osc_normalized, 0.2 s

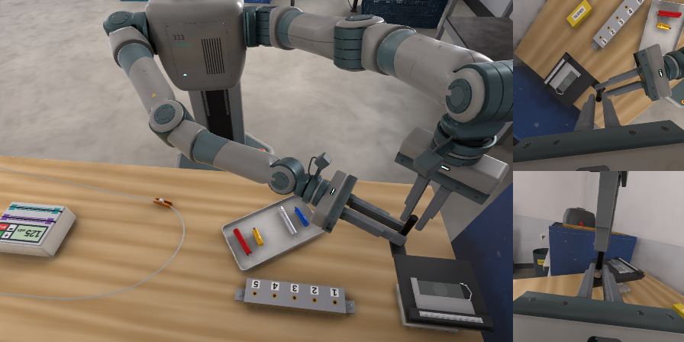R 792 441 102, 56 83 -10, 83 -56 0, 18. L 794 445 163, 5 1 -100, -74 -67 -5, 17. Camera 1063 158 635, -65 1 -76, 5 100 -3

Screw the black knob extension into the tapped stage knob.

[0.000, 0.000, 0.000, 0.000, 0.000, 0.000, 1.00, 0.001, 0.000, -0.006, 0.001, 0.015, -0.097, 0.83]
